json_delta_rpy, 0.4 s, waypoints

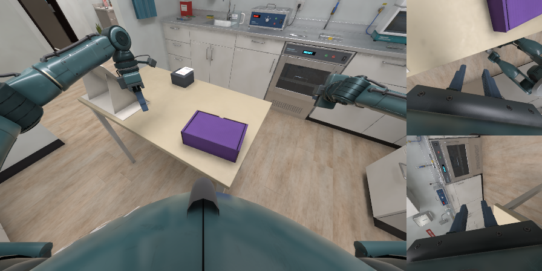R 623 -481 982, 80 -32 -51, -48 18 -86, 30. L 538 226 978, -22 -13 -97, -84 -48 26, 36. Base. Head 0 49. Camera 107 -1 1296, 66 0 -75, 0 -100 0

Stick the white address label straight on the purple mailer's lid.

{"right": {"position": {"x": 0.0, "y": 0.7, "z": -0.1}}, "left": {"position": {"x": 0.0, "y": 0.2, "z": -0.1}}, "base": {"forward": -13.7, "left": -65.6, "turn_left": 9.8}, "head": {"pan": 0.1, "tilt": 0.0}}
